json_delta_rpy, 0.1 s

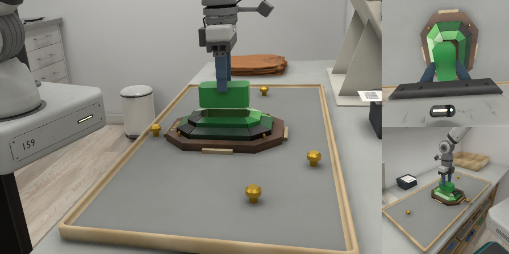R 465 235 127, 0 1 -100, 32 -95 -1, 50. Camera 833 -497 340, -50 79 -35, 86 51 -7

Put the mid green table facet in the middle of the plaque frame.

{"arm": {"position": {"x": 0.4, "y": -2.5, "z": -1.7}, "rotation": {"roll": -0.1, "pitch": 0.0, "yaw": -0.6}, "grip": 0.37}}
